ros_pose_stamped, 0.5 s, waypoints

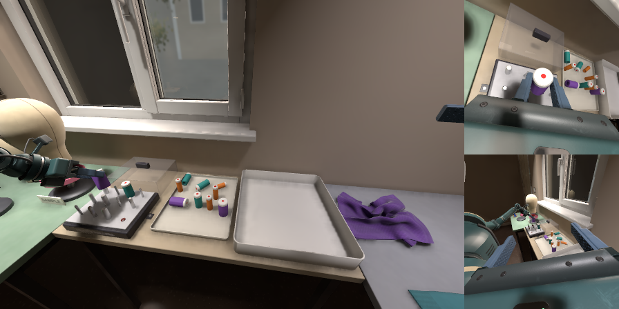R 235 -274 430, 58 81 -7, 81 -57 17, 110. L 583 405 172, 60 -44 -67, -31 -90 31, 35. Base. Camera 119 -9 492, 86 -9 -50, -10 -99 0
right_pose: {position: {x: 0.2349, y: -0.2742, z: 0.4297}, orientation: {x: -0.620, y: -0.388, z: -0.631, w: 0.259}}
right_gripper: {position: 0.1100}
left_pose: {position: {x: 0.5830, y: 0.4046, z: 0.1722}, orientation: {x: 0.909, y: -0.090, z: 0.351, w: 0.207}}
left_gripper: {position: 0.0349}
base: {forward: 0.0000, left: 0.0000, turn_left: 0.000}

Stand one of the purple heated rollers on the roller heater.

left_pose: {position: {x: 0.6009, y: 0.4670, z: 0.1736}, orientation: {x: 0.859, y: -0.220, z: 0.449, w: 0.114}}
left_gripper: {position: 0.0000}
base: {forward: 0.0001, left: 0.0000, turn_left: 0.000}
